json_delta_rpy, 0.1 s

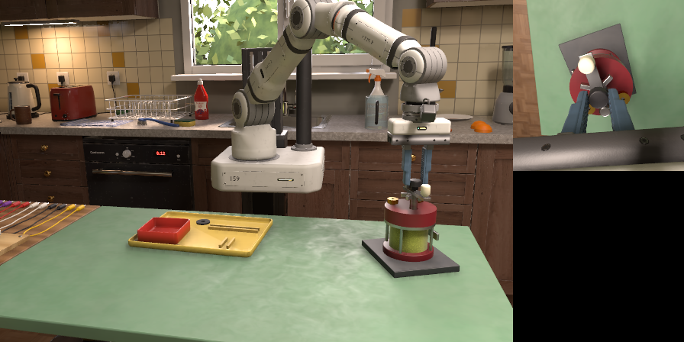R 580 424 180, 0 0 -100, 11 -99 0, 24. Base. Camera 1568 271 438, -96 -17 -24, -17 99 -2

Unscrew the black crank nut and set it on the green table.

{"arm": {"position": {"x": 0.0, "y": 0.0, "z": 1.5}, "rotation": {"roll": 0.0, "pitch": 0.0, "yaw": 0.7}, "grip": 0.00}}
